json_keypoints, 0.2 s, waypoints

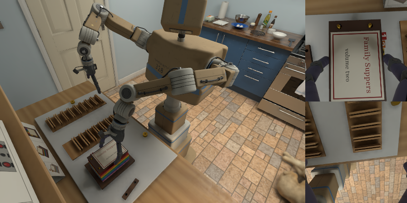R 401 -329 183, 0 1 -100, -18 -98 -1, 126, tips 0 -92 134, 0 92 135. L 586 81 117, 48 0 -88, 0 -100 0, 98, tips 0 58 146, 0 -57 147. Base. Camera 743 479 786, -55 -50 -67, -70 72 4
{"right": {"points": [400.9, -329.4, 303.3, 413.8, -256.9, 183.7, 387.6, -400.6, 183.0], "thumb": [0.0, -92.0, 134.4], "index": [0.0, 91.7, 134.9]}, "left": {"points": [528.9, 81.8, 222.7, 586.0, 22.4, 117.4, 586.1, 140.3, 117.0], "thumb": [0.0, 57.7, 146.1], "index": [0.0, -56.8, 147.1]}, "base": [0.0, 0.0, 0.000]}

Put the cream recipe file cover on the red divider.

{"right": {"points": [400.9, -329.1, 303.4, 413.8, -256.6, 183.8, 387.6, -400.3, 183.1], "thumb": [0.0, -91.5, 134.3], "index": [0.0, 91.0, 134.7]}, "left": {"points": [529.2, 82.5, 216.1, 586.3, 30.4, 110.8, 586.4, 133.4, 110.4], "thumb": [0.0, 52.4, 146.6], "index": [0.0, -48.7, 147.9]}, "base": [0.0, 0.1, 0.000]}
